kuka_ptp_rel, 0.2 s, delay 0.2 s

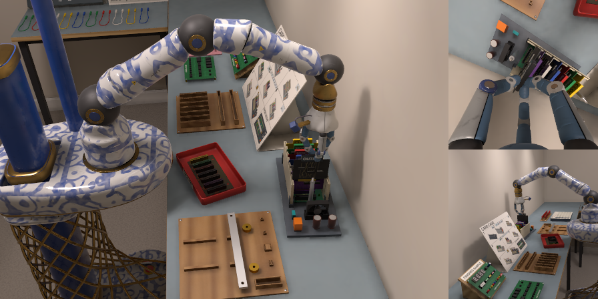R joints 6 49 -2 64 -3 69 -92, 634 -97 182, -4 -7 -100, 8 99 -8, 5, tips 0 -13 147, 7 6 145, -6 6 145. Torso joints 576. Base. Camera 320 -1063 1003, 5 78 -63, 100 -9 -3

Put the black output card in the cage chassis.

PTP_REL {A1 0.04, A2 0.24, A3 0.03, A4 0.46, A5 -0.03, A6 -0.71, A7 0.03}
GRIP(0.0)
